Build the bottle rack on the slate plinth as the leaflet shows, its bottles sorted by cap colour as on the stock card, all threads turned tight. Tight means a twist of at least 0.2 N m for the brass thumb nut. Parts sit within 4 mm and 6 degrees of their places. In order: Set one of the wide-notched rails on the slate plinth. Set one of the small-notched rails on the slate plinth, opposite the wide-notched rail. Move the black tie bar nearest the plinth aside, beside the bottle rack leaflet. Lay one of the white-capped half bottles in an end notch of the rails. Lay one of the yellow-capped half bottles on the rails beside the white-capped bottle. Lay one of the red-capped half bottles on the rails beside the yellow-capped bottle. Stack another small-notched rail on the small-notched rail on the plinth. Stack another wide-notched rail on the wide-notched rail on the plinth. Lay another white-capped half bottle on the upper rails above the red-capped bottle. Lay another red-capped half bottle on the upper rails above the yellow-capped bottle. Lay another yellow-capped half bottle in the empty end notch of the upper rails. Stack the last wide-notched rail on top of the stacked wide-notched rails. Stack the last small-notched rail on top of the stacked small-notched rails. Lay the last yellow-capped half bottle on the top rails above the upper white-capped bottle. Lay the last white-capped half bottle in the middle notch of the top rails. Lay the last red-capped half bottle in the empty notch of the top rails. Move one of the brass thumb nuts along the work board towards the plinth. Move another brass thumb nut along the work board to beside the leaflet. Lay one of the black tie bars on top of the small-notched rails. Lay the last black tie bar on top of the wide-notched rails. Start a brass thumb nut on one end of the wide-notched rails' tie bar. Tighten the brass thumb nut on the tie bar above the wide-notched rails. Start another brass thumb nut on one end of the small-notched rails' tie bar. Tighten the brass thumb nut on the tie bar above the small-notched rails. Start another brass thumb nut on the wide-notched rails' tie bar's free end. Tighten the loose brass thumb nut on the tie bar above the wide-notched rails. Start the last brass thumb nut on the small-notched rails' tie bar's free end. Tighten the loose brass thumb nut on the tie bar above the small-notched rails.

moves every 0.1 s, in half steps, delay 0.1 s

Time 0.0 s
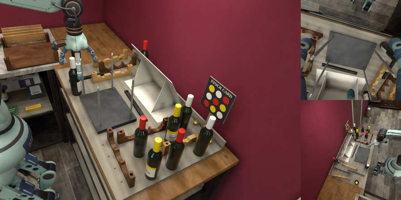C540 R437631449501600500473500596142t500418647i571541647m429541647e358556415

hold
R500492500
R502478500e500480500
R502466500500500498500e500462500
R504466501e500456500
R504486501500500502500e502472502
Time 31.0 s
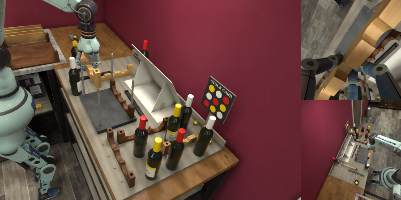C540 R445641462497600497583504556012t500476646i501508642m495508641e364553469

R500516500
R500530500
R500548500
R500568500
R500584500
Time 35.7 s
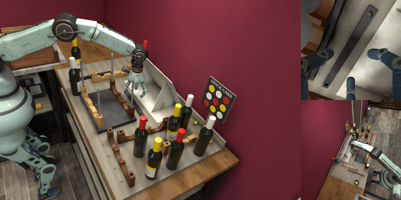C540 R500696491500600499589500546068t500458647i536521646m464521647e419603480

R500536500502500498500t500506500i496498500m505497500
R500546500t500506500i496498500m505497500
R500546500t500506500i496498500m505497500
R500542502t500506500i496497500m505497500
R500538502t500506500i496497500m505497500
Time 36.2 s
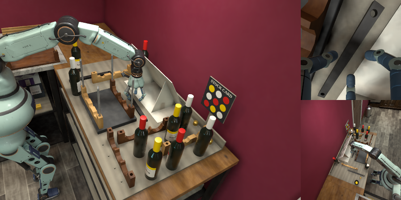C540 R500707492501600500589499546050t500468647i530518646m472516647e421608480

R500530500t500506500i496498500m505497500
R500522498t500506500i496498500m505497500
R500512500t500506500i496498500m505497500
R500504500t500506500i496498500m505497500
Rt500506500i496498500m505497500
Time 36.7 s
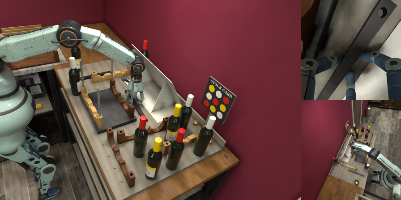C540 R500711492501600500589499546035t500476647i524514646m479512647e422610480

Rt500501499i496498500m501499499
Rt500500499i496497500
Ri496497500
Ri496497500
Ri495497500
hold
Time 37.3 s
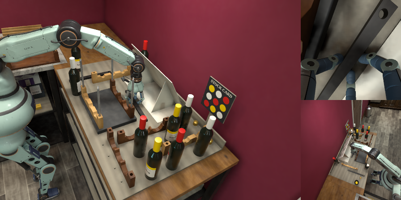C540 R500711492501600500589499547031t500476647i519511647m480512646e422610480

Ri495497500
Rt500501500i495496500
Ri495496500
Ri494496499
Ri494496499
Rt500507498i492494496m506497498
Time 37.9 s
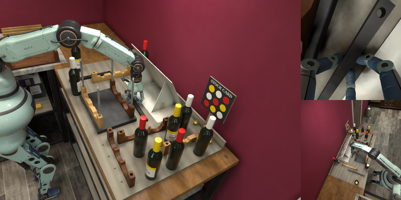C540 R500711492501600501589499546028t500475647i515510648m480511646e422610480

Rt500520491i477486485m522488488
Rt500531482i467479471m533481476
Rt500534479i469477470m529480476
Rt500534478i478476476m524482478
Rt500532481i475478473
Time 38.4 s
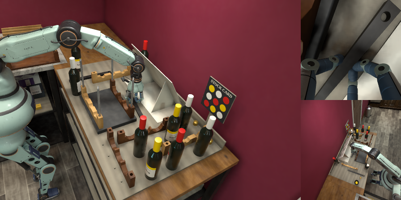C540 R499711492501600500589499546013t500478646i503510642m493509641e422610480

hold
hold
R500478500
R500450502
R501422504
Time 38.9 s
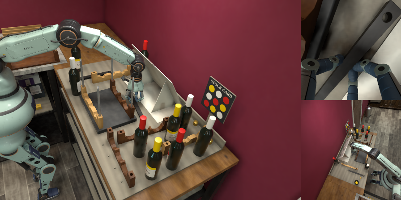C540 R500707492501600500589499546014t500478646i503510642m493509641e421607480

R501406508502496498500
R500398514502490498500
R497394518503486496500
R494394523505484495500
R488396524505482495500
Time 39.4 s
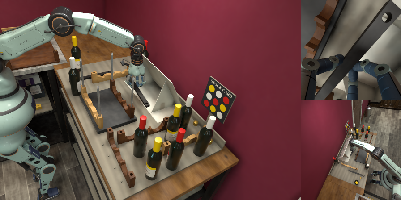C540 R499679496504600503584495554014t500478646i503510642m493509641e414594480

R479398529503478494500
R472404534503474494500
R460406540501470494500
R454412543499470496500
R445416545499468496500
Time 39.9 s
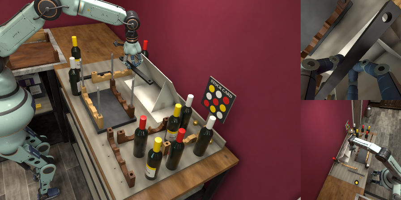C540 R489651507508599506565490575014t500478646i503510642m493509641e401578482

R441424546499464494500
R435432547499462496500
R426442548496460497500
R416462548496456501500
R409484545495454505500
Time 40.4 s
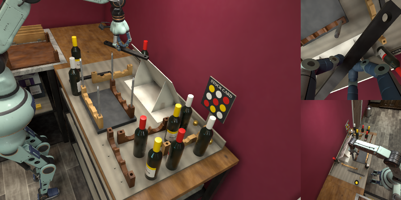C540 R471637518509599507536490593014t500478646i503510642m493509641e384565485

R410516537492454511500
R416546530491454517500
R432572529491452517500
R454586528491450515500
R483596529494452511500
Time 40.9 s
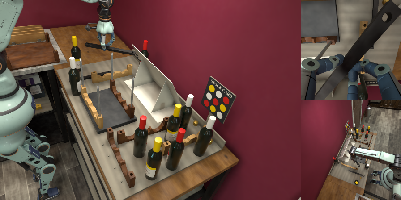C540 R451650527496600500493500600014t500478646i503510642m493509641e379563489

R507600528497458506500
R526602523498466502500
R535600520500472500500
R543598520501476496500
R546594518501478494500
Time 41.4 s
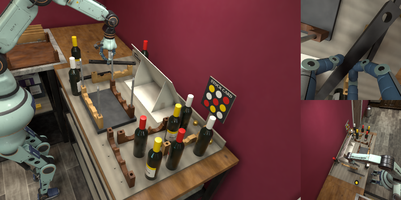C540 R457677533494600496462501592014t500478646i503510642m493509641e393576498

R548592517501482492500
R548594517502484490500
R548592515504488491500
R544586514504490489500
R531570510504494491500
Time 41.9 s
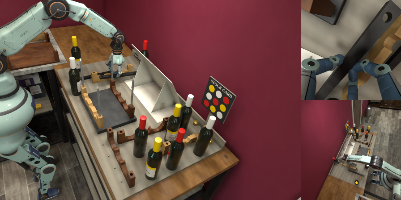C540 R470703537501600497449503586014t500478646i503510642m493509641e405593504

R515552505
R506536501501500496500
R502522500
R500508500
R500504500
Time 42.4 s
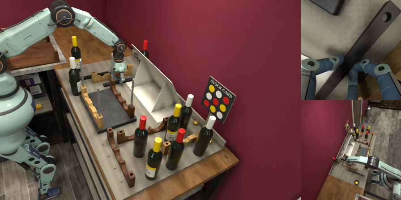C540 R472711538504600498448504585013t500478646i503510642m493509641e407598505

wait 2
R500502500t500517492i486488488m513490490
R500500500t500501500i499500500m501500500
R500498500t500498500i502501500m498501500
R500498500t500496500i503501500m497502500
R500496500t500490500i515506502m490504502
R500490500t500475500i528513503m476510504
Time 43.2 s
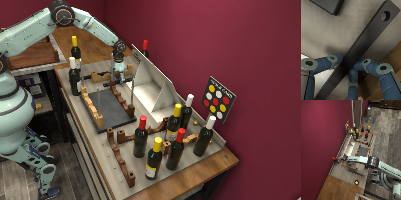C540 R472711538504600498448504585024t500472646i508513643m488512642e407598505

R500474500t500468500i538516503m466516504
R496456501t500465500i540517502m462519503
R484436501497498504500t500480500i528512500m472514501
R469424501494496511500i516507499
R443428498488492522500t500499500
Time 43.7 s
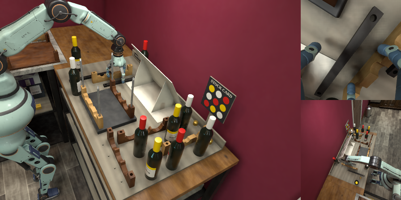C540 R467695538499600495446503584118t500432647i557534647m443533647e403590504

R422438494482490533500
R411444486477488541500i501500500
R410448478472486544500
R414454468469486547500
R419462463467488549500
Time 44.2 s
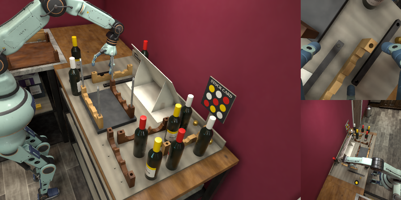C540 R445682533469591473437501577120t500432647i559534647m442534647e399587506

R428472461465490547500
R432484458461492546500
R439502457460494544500
R444520460462494540500
R452530463475496526500
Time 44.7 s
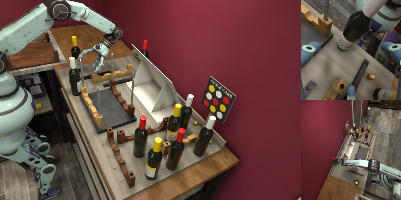C540 R427679521442560444431501573120t500432647i559534647m442534647e402597512

R461530471490500512500
R477518482497500504500
hold
hold
hold
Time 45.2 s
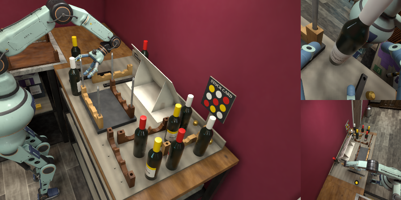C540 R421683516439553441431500572120t500432647i559534647m442534647e403598512

R488510490
R475518481
R467522478
R467524478
R469522478
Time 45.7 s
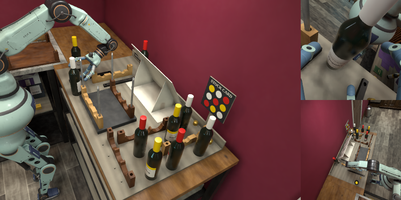C540 R415688512439553441431500572120t500432647i559534647m442534647e401595512

R471520479
R477518484
R482514487
R487510492
R493506495
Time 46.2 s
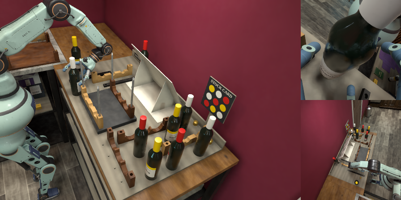C540 R410692508439553441431500572120t500432647i559534647m442534647e401593511

hold
hold
hold
Rt500506500i484491501m515491501
Ri479488501m521488501
Rt500505500i482489502m518489502
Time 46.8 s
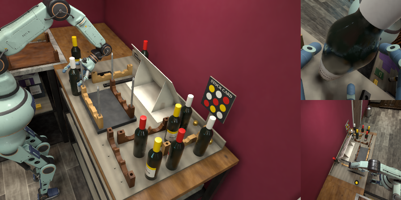C540 R409692507439553441431500572098t500436647i546527648m454527648e400593511

Ri485491501m515491501
Ri486492500m514492500
Ri485492499m515491499
Ri486492499m515492499
Ri487492498m513492498
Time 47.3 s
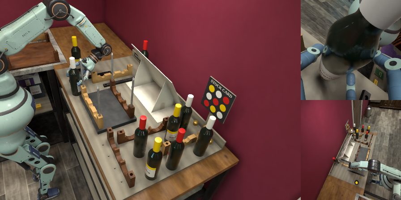C540 R409692507439553441431500572062t500438647i524514648m476514648e400593511

hold
Ri495497499m505497499
Ri497498499m507496498
Ri496497499m508495497
Rt500511500i493496496m507495496
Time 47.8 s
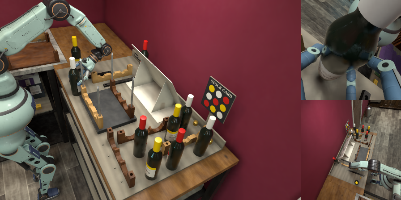C540 R409692507439553441431500572049t500438647i516509647m486509647e400593511

R500500500498502500500t500527498i478487486m520487487
Rt500540493i468481473m531480474
Rt500544490i469478470m531477470
R502500500500498500500i475477474m524477475
Rt500541491i476477475
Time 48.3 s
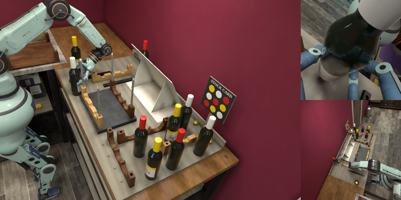C540 R409692507439553441431501572037t500442646i506509643m495509643e401593511

Ri476476475m523476476
hold
Rm522475476
Ri477476476m522475477
hold
Ri477475476m521475477
hold
R500494500i478475477m520475478
R500474500
R504450503502498498500i480475478m520475479
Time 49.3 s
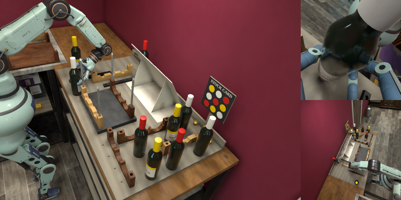C540 R409690507439553441431500572037t500441646i506508643m494508643e400592510

R525436510506492491500
R550432517507482481500m519475479
R571440511505468472500
R580450496500460467500i481475479
R583456478490456466500i482475479m518475480
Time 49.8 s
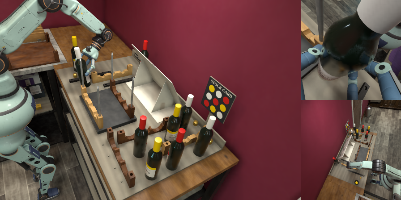C540 R427674508468566432416514553037t500441646i506508643m494508643e392581508

R580458459484458463500
R577462443485462461500
R573466434487466457500i483474480m517474481
R568476435496470453500
R565488443505474450500
